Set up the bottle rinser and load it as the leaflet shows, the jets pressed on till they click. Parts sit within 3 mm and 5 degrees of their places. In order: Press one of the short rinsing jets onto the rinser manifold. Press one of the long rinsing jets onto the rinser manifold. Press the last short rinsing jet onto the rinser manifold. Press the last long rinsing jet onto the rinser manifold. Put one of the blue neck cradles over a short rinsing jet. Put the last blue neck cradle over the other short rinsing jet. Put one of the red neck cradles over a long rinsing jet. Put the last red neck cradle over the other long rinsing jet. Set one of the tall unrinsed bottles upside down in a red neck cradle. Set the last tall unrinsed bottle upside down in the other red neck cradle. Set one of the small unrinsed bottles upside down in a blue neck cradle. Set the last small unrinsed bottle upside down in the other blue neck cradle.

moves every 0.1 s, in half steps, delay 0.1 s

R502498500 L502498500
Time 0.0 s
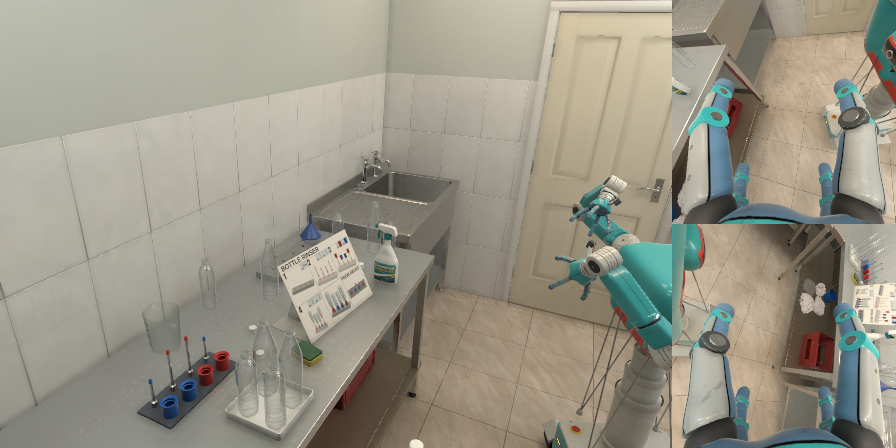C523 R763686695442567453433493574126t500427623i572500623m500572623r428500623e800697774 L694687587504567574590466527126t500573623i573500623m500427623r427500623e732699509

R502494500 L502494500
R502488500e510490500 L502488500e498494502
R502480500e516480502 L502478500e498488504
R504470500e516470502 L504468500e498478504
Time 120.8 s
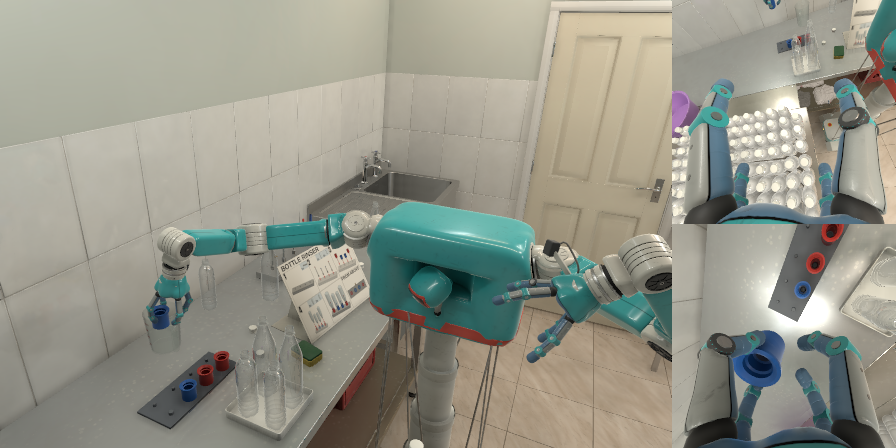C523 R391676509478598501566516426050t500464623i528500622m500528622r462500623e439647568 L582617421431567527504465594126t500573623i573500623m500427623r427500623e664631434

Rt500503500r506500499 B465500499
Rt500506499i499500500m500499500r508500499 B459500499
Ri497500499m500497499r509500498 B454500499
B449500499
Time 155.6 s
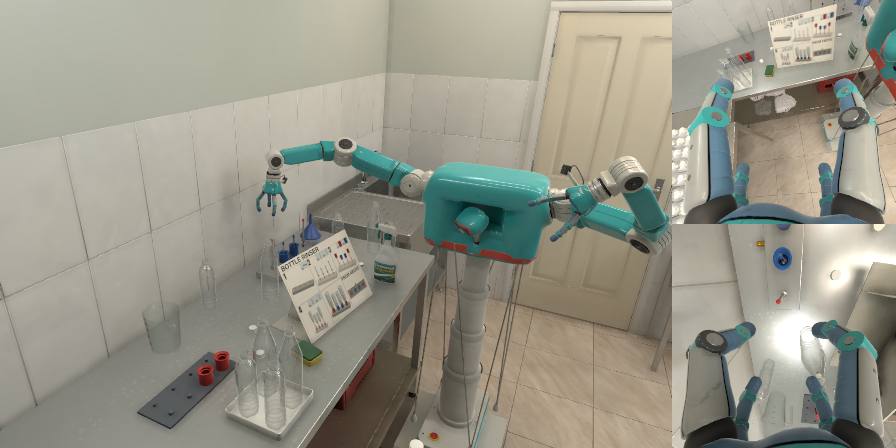C523 R431675702489599501531504405082t500452623i547500623m500547623r452500623e508618722 L639617536431567528504466594126t500573623i573500623m500427623r427500623e723631551

B573500500
B573500500
B573500500
B573500500
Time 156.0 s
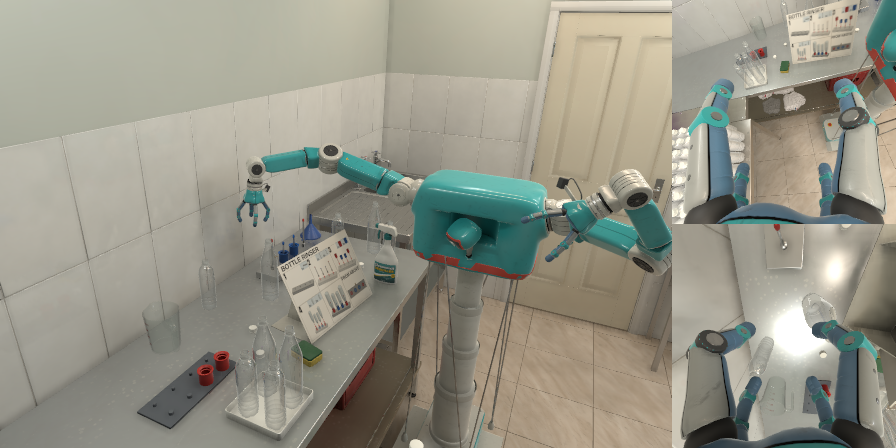C523 R418676677489599501531505405082t500452623i547500623m500547623r452500623e494618694 L626617511431567528504465594126t500573623i573500623m500427623r427500623e708631523

B572500500
B568500500
B566500500
B562500501
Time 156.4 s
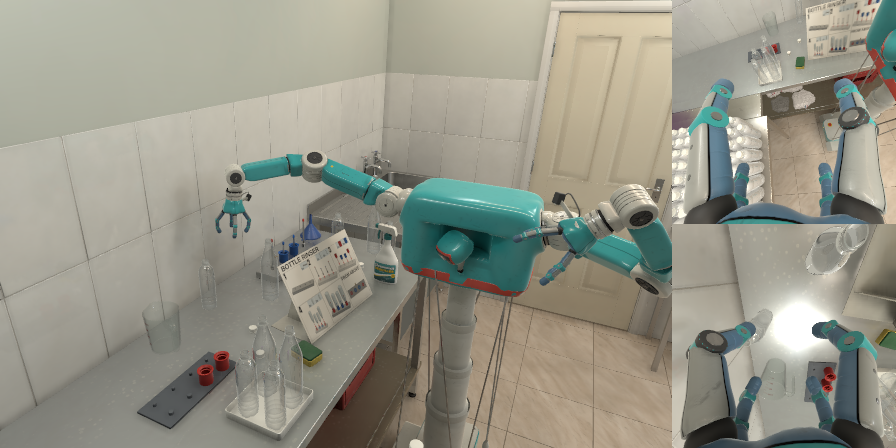C523 R403676647490599501531505405082t500452623i547500623m500547623r452500623e480618667 L611617480431567528504465594126t500573623i573500623m500427623r427500623e694631496

B558500501
B553500501
B549500501
B542500501
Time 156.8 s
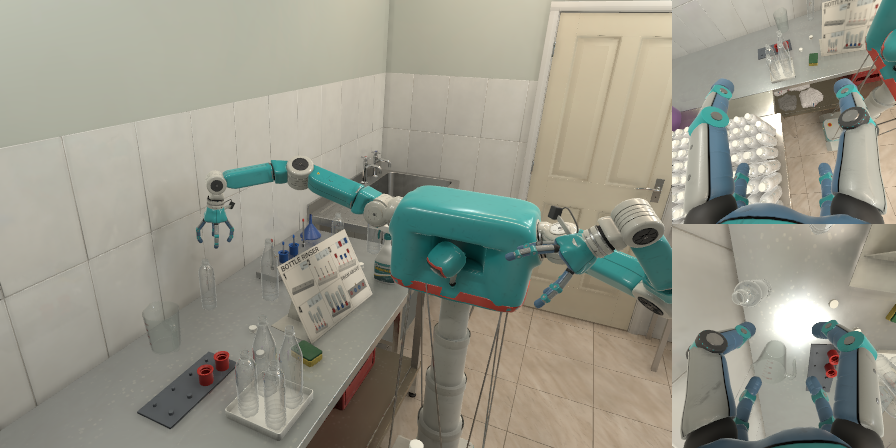C523 R392676625489599501531505405082t500452623i547500623m500547623r452500623e469618645 L600617459431567528504465594126t500573623i573500623m500427623r427500623e683631473

B536500501
B529500501
B522500501
B516500501
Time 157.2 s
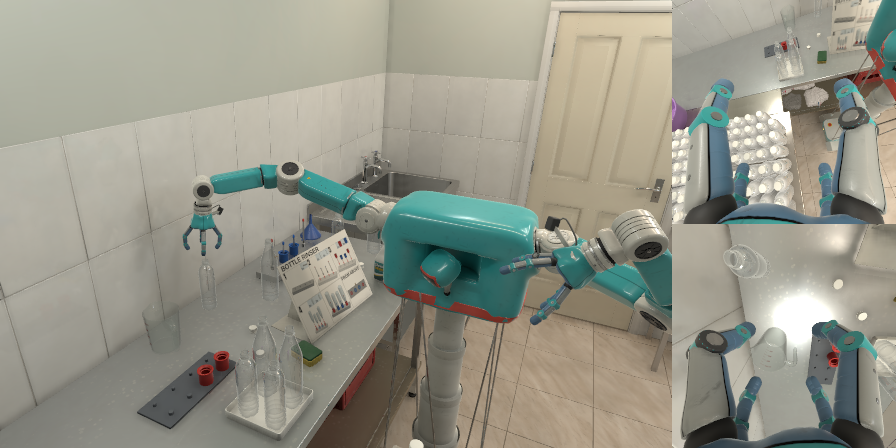C523 R385676612490599501531505405082t500452623i547500623m500547623r452500623e462618631 L593617446431567528504465594126t500573623i573500623m500427623r427500623e675631459

B509500501
hold
hold
hold
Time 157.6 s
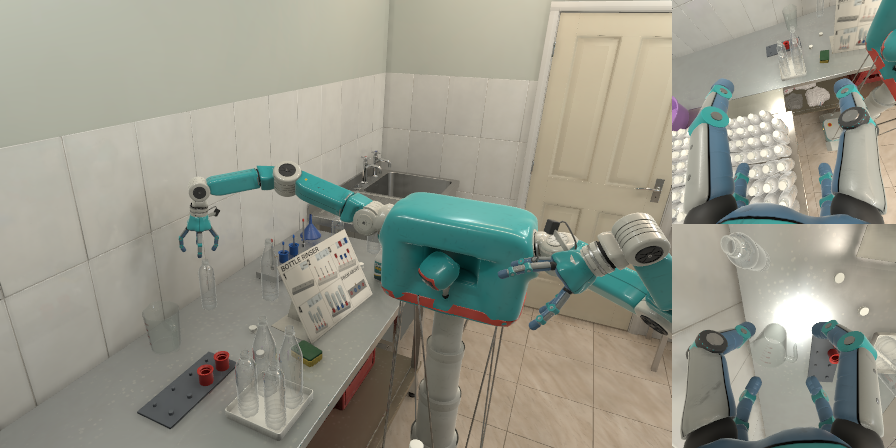C523 R384676610489599501531505405082t500452623i547500623m500547623r452500623e459618627 L592617443431567528504465594126t500573623i573500623m500427623r427500623e673631455

hold
hold
hold
hold
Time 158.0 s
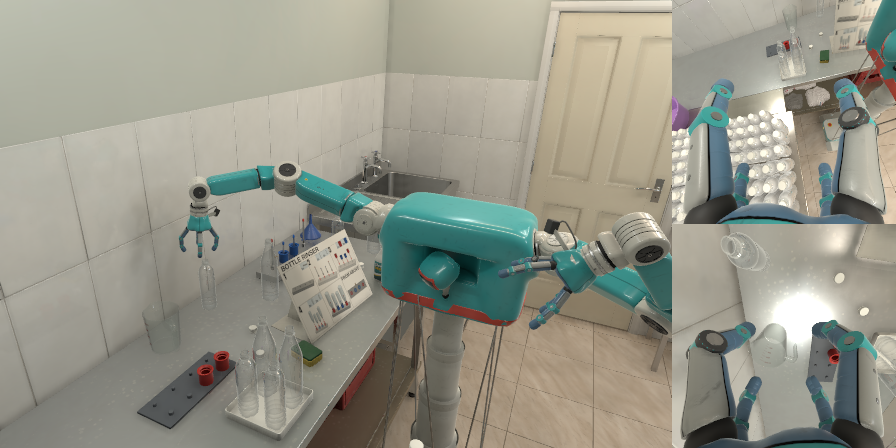C523 R384676609489599501531505405082t500452623i547500623m500547623r452500623e459618627 L592617443431567528504465594126t500573623i573500623m500427623r427500623e674631455

hold
hold
hold
R506506485501496503500t500498500i503500500m500502500r498500500
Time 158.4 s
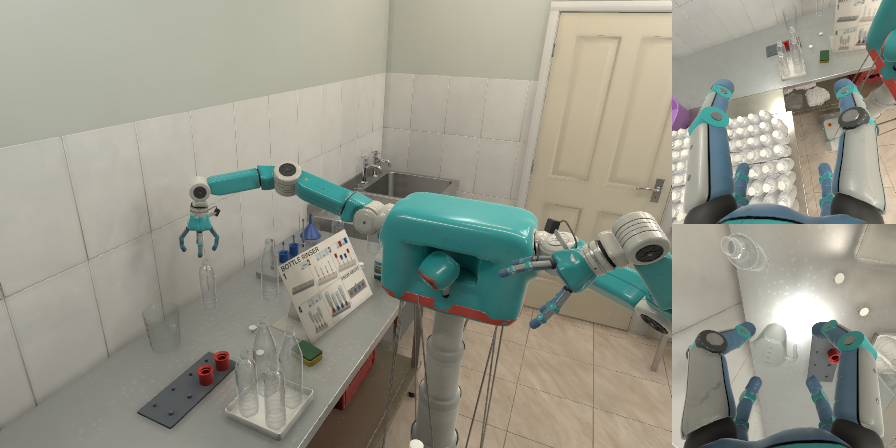C523 R384676610489599501531504405082t500452623i547500623m500547623r452500623e459618627 L592617444431567528504466594126t500573623i573500623m500427623r427500623e674631455

R512518468500492504500
R520534448501488507500i502500500m500502500
R525548432501486507500
R529558423501486507500
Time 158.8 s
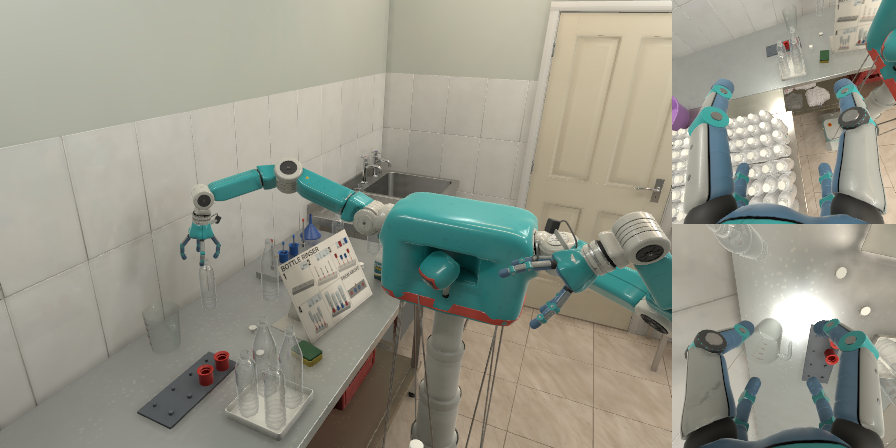C523 R386680603486599501536506407085t500450623i549500623m500549623r450500623e460615627 L592617444431567528504466594126t500573623i573500623m500427623r427500623e674631455

R529560419501488509500
R529562419501488507500
R528562420501488507500
R527562422503488508500
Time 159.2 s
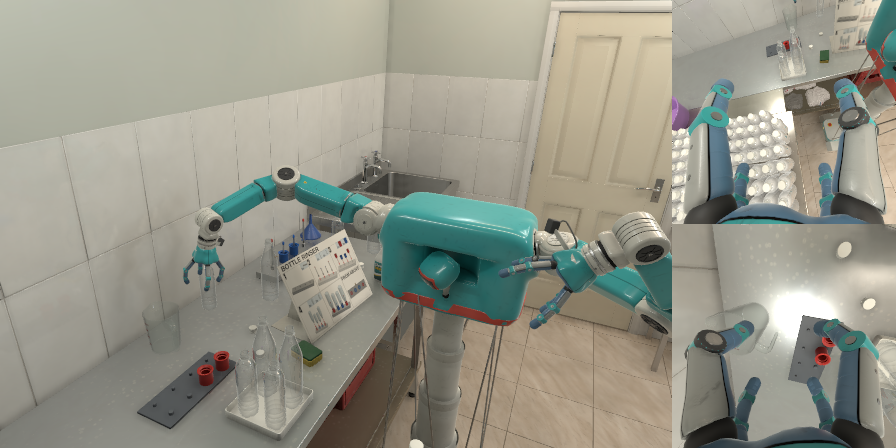C523 R392693586481598501545509411085t500450623i549500623m500549623r450500623e458622627 L592617444431567528504466594126t500573623i573500623m500427623r427500623e674631455

R528564420503488508500
R529564423501488507500
R528566425501488507500
R528566425504490506500
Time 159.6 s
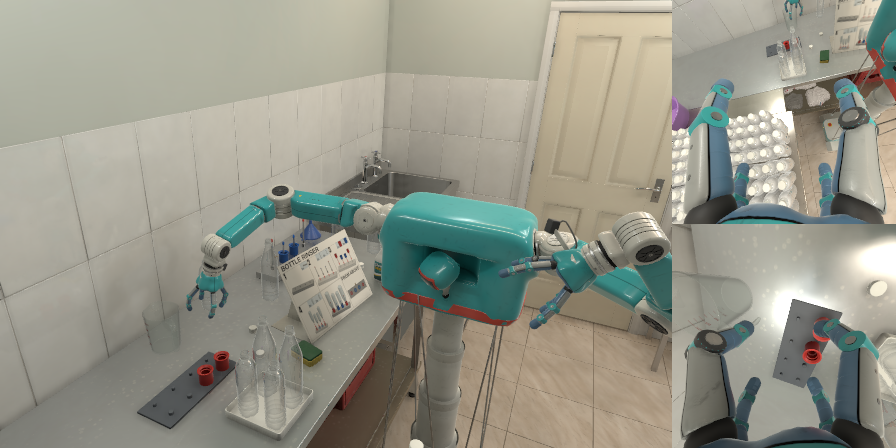C523 R398709567475597500553514416085t500450623i549500623m500549623r450500623e454637623 L592617444431567528504466594126t500573623i573500623m500427623r427500623e674631455

R527568427504490506500
R526568429503488508500
R526570430503488508500
R523572436503488508500
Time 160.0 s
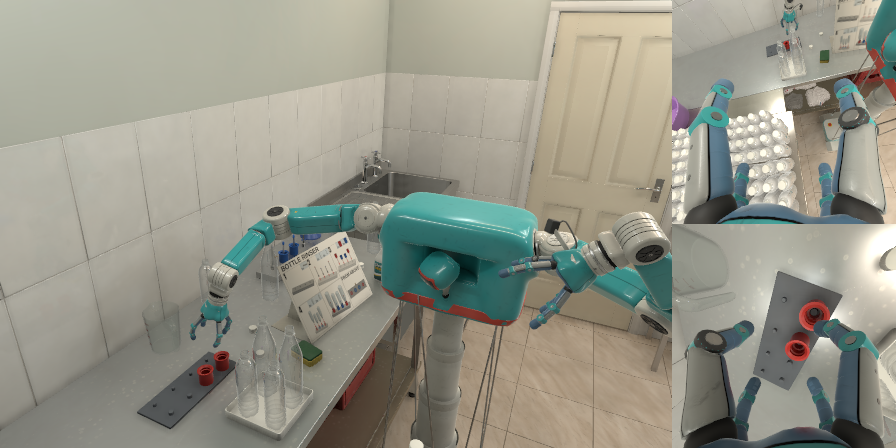C523 R404724551470596500559519421085t500450623i549500623m500549623r450500623e452652613 L592617444431567528504466594126t500573623i573500623m500427623r427500623e674631456

R522570444504490506500
R515558461504492506500
R510542478502494505500
R505522493
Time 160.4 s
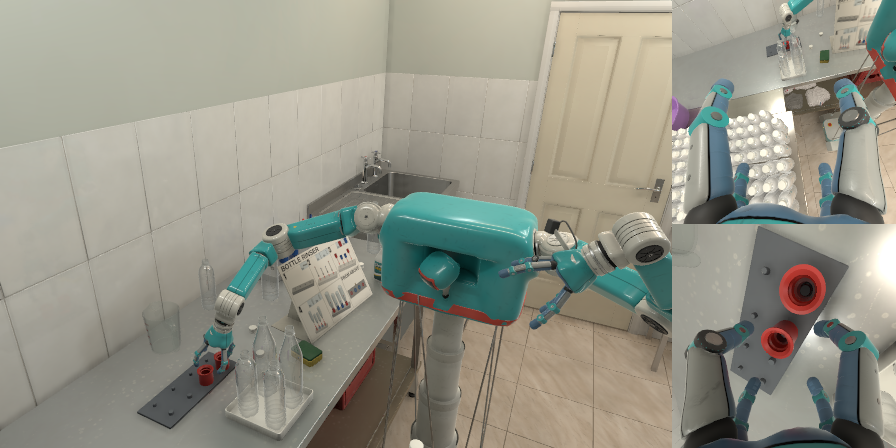C523 R407737540467594501563523426085t500450623i549500623m500549623r450500623e454664602 L592617443431567528504466594126t500573623i573500623m500427623r427500623e674631456

hold
hold
hold
hold
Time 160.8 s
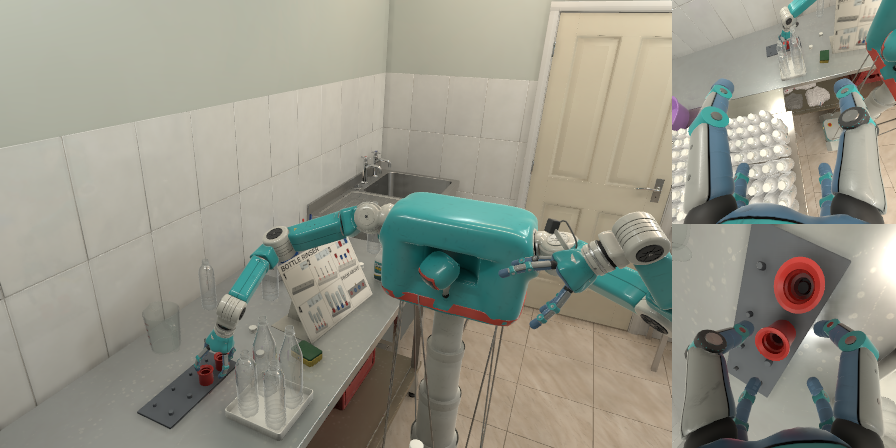C523 R408740539466594501564524427085t500450623i549500623m500549623r450500623e454666601 L592617444431567528504466594126t500573623i573500623m500427623r427500623e674631456

hold
hold
R500496504
hold
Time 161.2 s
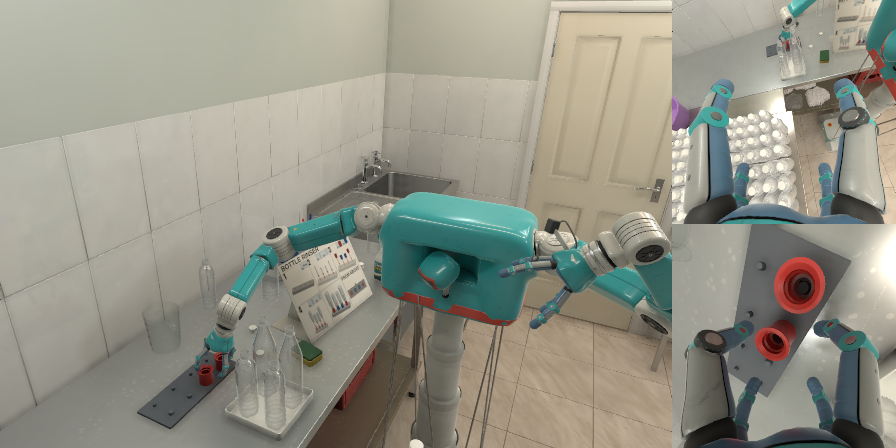C523 R408740539466594501564524427085t500450623i549500623m500549623r450500623e454666601 L592617444431567528504466594126t500573623i573500623m500427623r427500623e674631455

hold
hold
R501520503
R503544503
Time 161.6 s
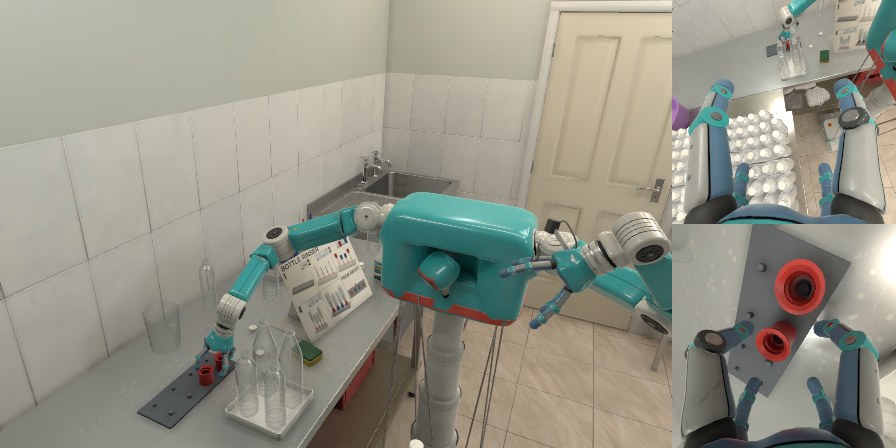C523 R407740540466594501564524427085t500450623i549500623m500549623r450500623e454666601 L592617444431567528504466594126t500573623i573500623m500427623r427500623e674631455

R503554503
R502546501
R500526500500498500500
hold
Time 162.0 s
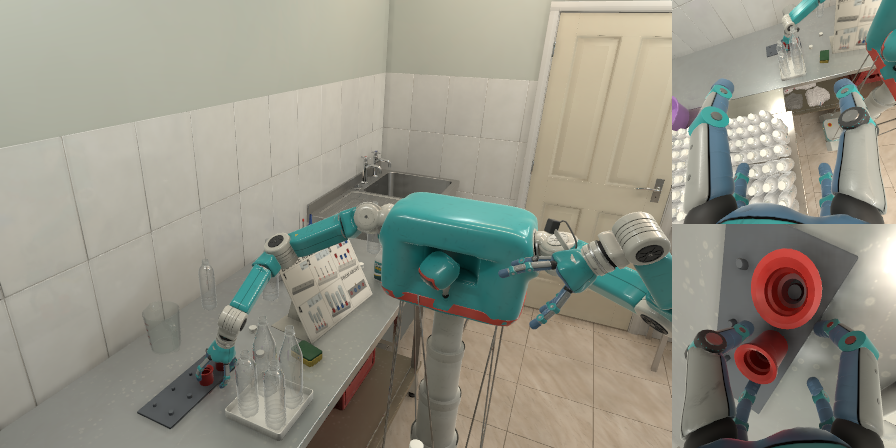C523 R408751540466594501564524427085t500450623i549500623m500549623r450500623e456672598 L592617444431567528504466594126t500573623i573500623m500427623r427500623e674631456

R502498501500500500500
hold
Rt500505500i496500500m500496500r504500500
Rt500512500i488500500m500488500r512500500
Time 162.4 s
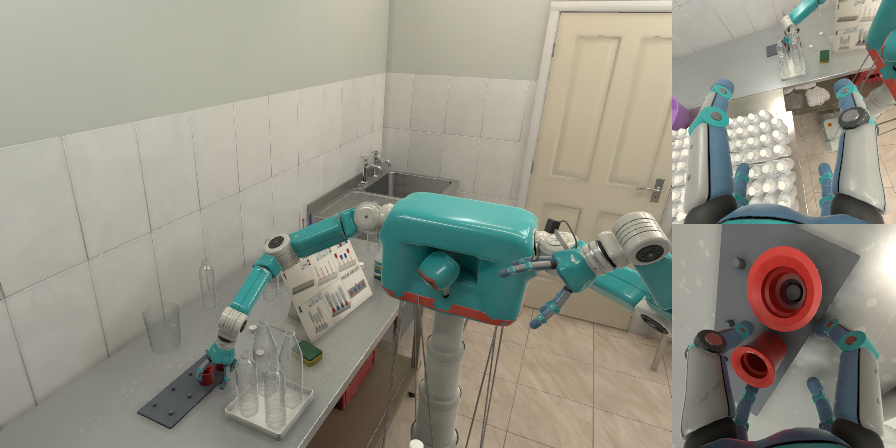C523 R408752540466594501564524427085t500450623i549500623m500549623r450500623e456672598 L592617444431567528504466594126t500573623i573500623m500427623r427500623e674631456

Rt500512500
Rt500510500i489500500m500489500r511500500
Rt500504499i494500499m500494499r506500499
Rt500507498i489500497m500489497r512500497
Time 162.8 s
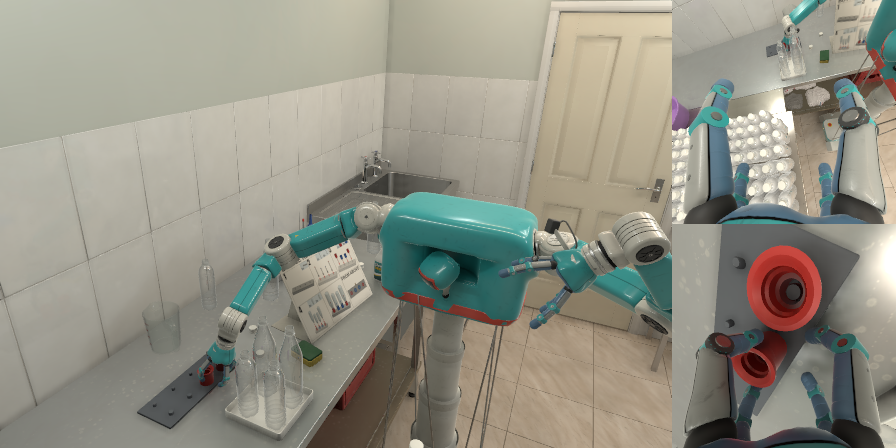C523 R408751540466594501564524427061t500463623i537500623m500537623r461500624e456672598 L592617444431567528504466594126t500573623i573500623m500427623r427500623e674631456

Rt500511497i485500495m500485495r518500495
hold
R501496503t500513498i490500498m500490498r518500496
R501484503t500512498i496500500m500496500r517500496
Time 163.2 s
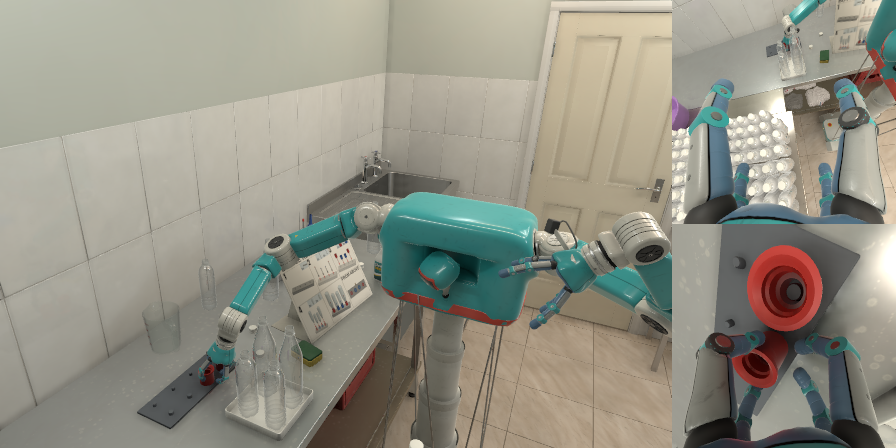C523 R408751540466594501564524427045t500464622i523500619m500523619r463500623e456672598 L592617444431567528504466594126t500573623i573500623m500427623r427500623e674631456

R499470502t500509498i502500501m500502501r514500497
R500452500t500506499i506500502m500506502r511500498
R500434500t500504500i508500503m500508503r508500499
R500414500t500503499i508500502m500508502r507500499
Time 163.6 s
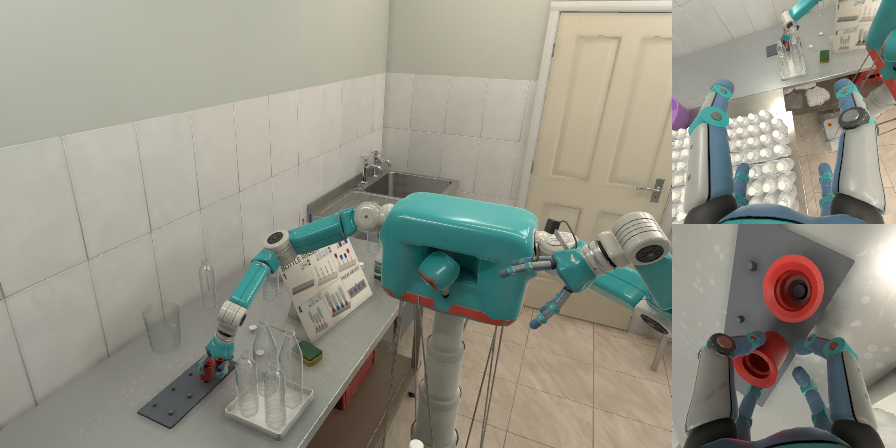C523 R408744540466594501564524427046t500465623i524500620m500524620r462500623e455669600 L592617444431567528504466594126t500573623i573500623m500427623r427500623e674631456

R499398502t500503499i507500501m500507501r506500499
R499388502t500503499i505500501m500505501r505500499
R500386500t500504499i501500500m500501500r506500499
R500386500t500508499i494500499m500494499r512500498
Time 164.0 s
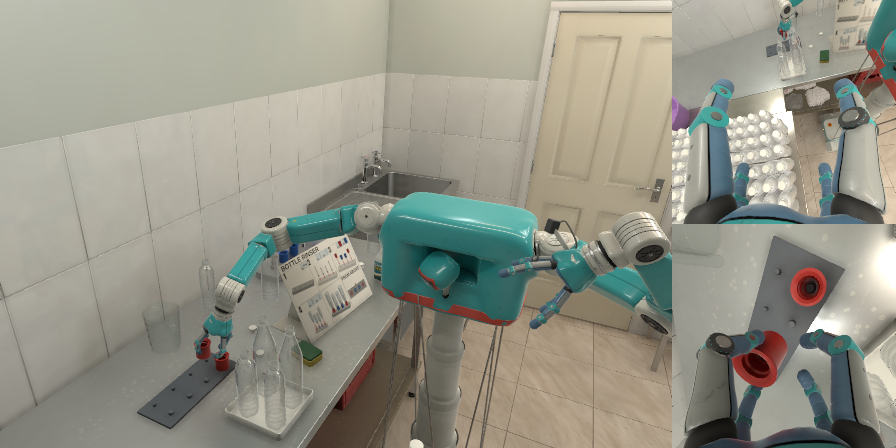C523 R407726540466594501564524427054t500463623i531500622m500531622r462500623e452659604 L592617444431567528504466594126t500573623i573500623m500427623r427500623e674631456

R500386500t500512498i488500497m500488497r518500496
R500386500t500513497i489500497m500489497r519500495
R499388502t500510498i496500499m500496499r515500497
R499390502t500507498i504500501m500504501r511500497
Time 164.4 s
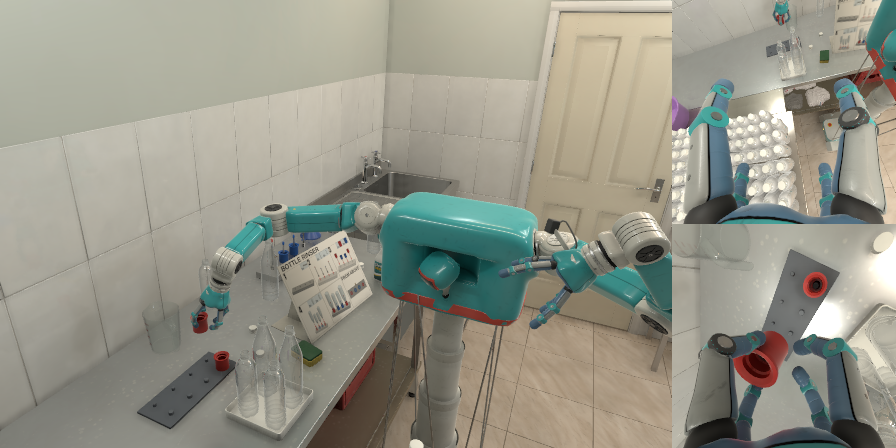C523 R407699540466594501564524427043t500465623i522500620m500521620r463500623e451647606 L592617444431567528504466594126t500573623i573500623m500427623r427500623e674631456

R500392500t500505499i508500502m500508502r508500498
R500406500t500503499i508500502m500508502r507500498
R499426502i507500502m500507502r506500499
R501460503t500502499i505500501m500505501r505500499
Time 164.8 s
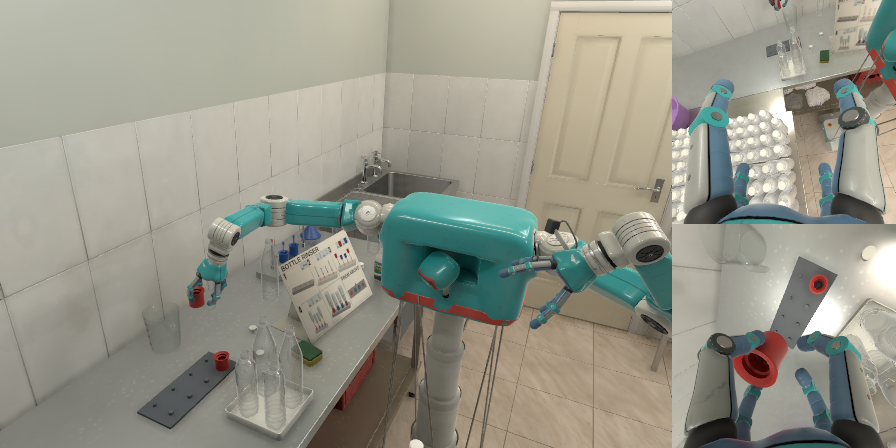C523 R407679539466594501564524427051t500464623i529500622m500529622r462500623e450639606 L592617444431567528504466594126t500573623i573500623m500427623r427500623e674631456

Rt500504499i501500500m500501500r507500499
Rt500508499i494500499m500494499r512500498
Rt500512498i489500497m500489497r517500496
Rt500513497i489500496m500489496r518500495
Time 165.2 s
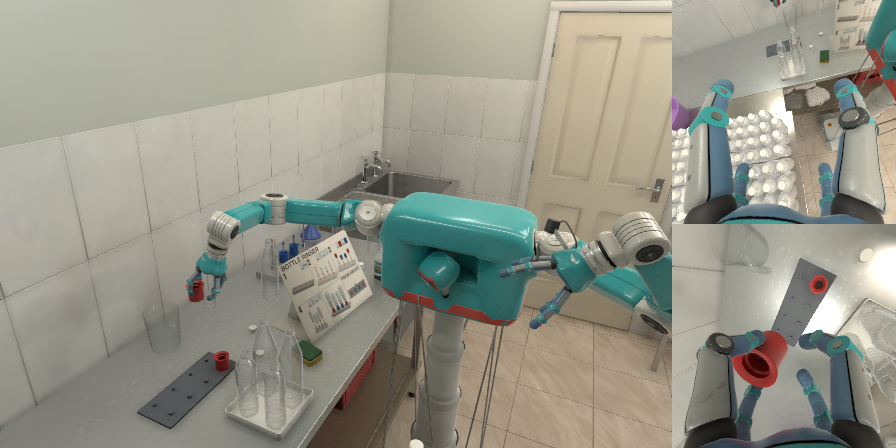C523 R407676540466594501564524427053t500464623i530500622m500530622r463500623e450637605 L592617444431567528504466594126t500573623i573500623m500427623r427500623e674631456

Rt500509498i496500499m500496499r514500497
R500492500t500505499i505500502m500505502r509500498
R500484500t500504499i509500503m500509503r507500499
R501482503t500503499i509500502m500509502r506500499
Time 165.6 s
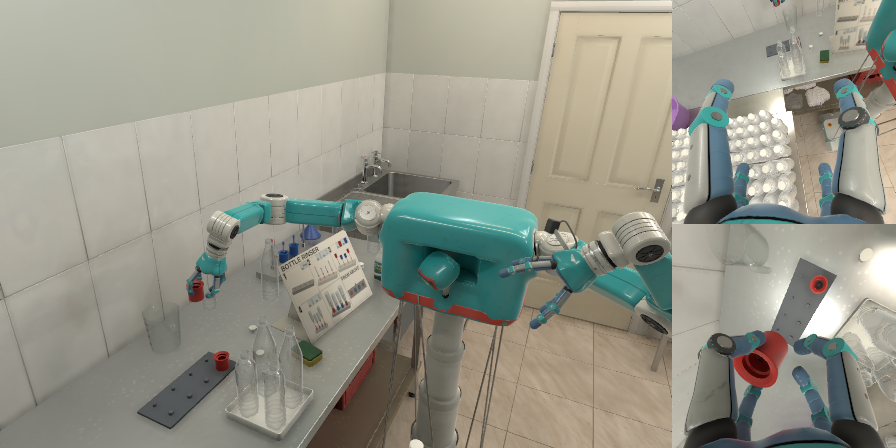C523 R407675539465594501564524427046t500464623i525500621m500524621r463500623e450637605 L592617444431567528504466594126t500573623i573500623m500427623r427500623e674631456

Rt500503499r505500499
R501494503t500502500i505500501m500505501r504500499
Rt500505500i499500500m500499500r508500499
Rt500509498i493500498m500493498r513500497
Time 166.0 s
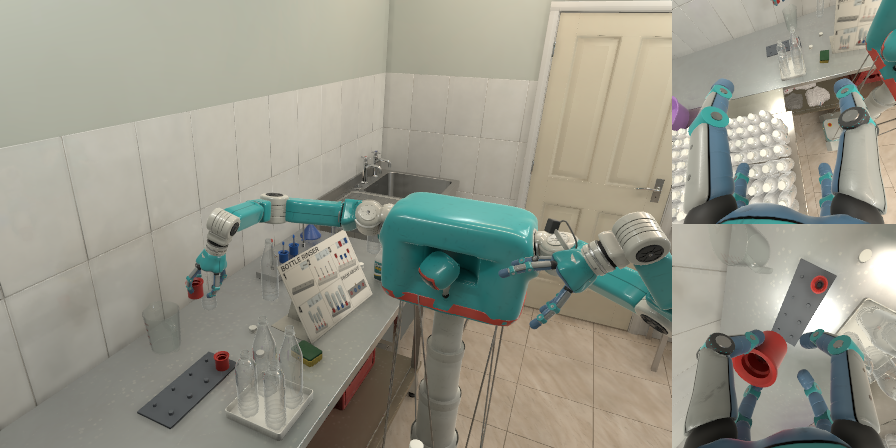C523 R407673540465594501564524427055t500463623i532500622m500532622r462500623e450636605 L592617444431567528504466594126t500573623i573500623m500427623r427500623e674631456

Rt500513496i487500496m500487496r519500495 B498500500
Rt500510497i493500498m500493498r515500496 B492500500
Rt500506499i501500501m500501501r511500498 B483500500
Rt500504499i506500502m500506502r509500498 B473500500
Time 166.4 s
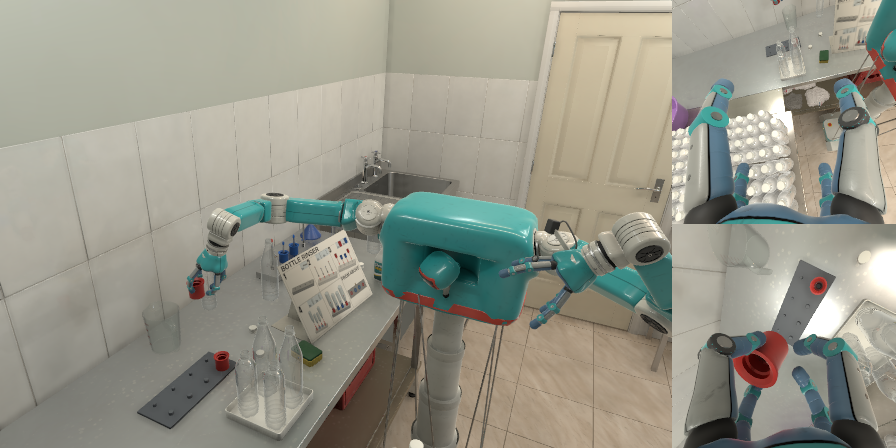C523 R408674541466594502564525427044t500465623i523500620m500522620r463500623e451636606 L593617445431567528504465594126t500573623i573500623m500427623r427500623e674631457

Rt500503500i507500502m500507502r507500499 B464500501
Rt500503500i507500501m500506501r505500499 B457500501
Rt500503500m500505501r504500499 B449500502
Ri504500501m500504501 B443500502
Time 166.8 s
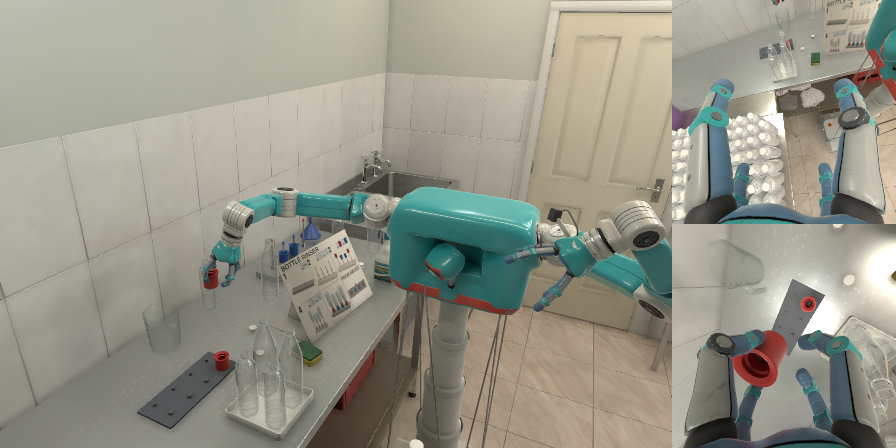C523 R415673556465594501563524427053t500463623i530500622m500530622r462500623e457636620 L600617460431567528504466594126t500573623i573500623m500427623r427500623e681631470

Rt500505499i499500500m500499500r507500499 B437500502
Rt500507498i495500499m500495499r512500498 B434500503
Rt500508498i493500498m500494498r513500497 B430499503
Ri496500499m500496499r511500498 B428499503
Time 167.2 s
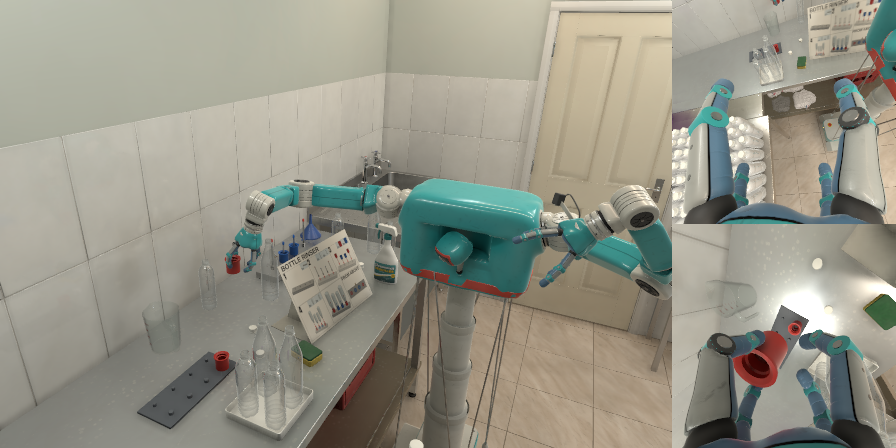C523 R428673580465594501564525427051t500464623i529500622m500529622r463500623e469636643 L613617484431567528504465594126t500573623i573500623m500427623r427500623e693631493

Rt500505499i501500500m500501500r509500498 B430500502
Rt500504499i504500501m500504501r507500499 B431500501
R500498500t500503499i505500501m500505501r505500499 B433500502
Rt500503500i505500501m500505501r504500499 B437500502
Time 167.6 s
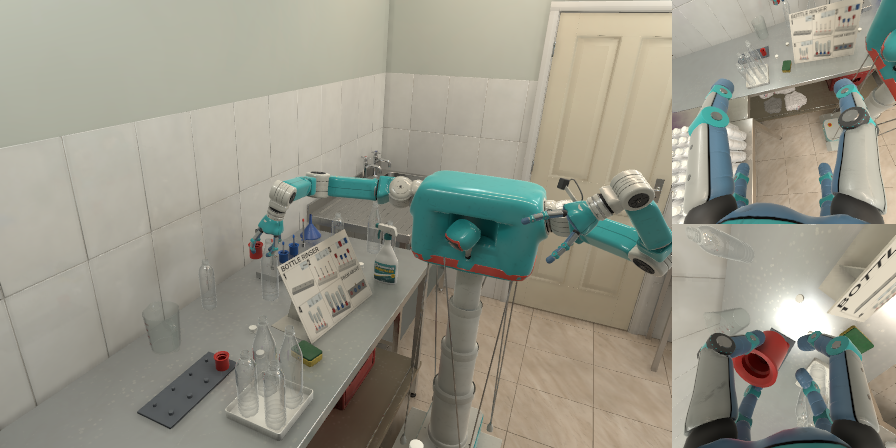C523 R440673603465594501564524427050t500464623i528500621m500528622r463500623e483636669 L626617508431567527504466594126t500573623i573500623m500427623r427500623e707631520

Rt500505499i501500500m500501500r507500498 B443500502
Rt500509498i494500498m500494498r513500497 B448500502
Rt500512497i489500497m500489497r518500496 B457500502
B465500502
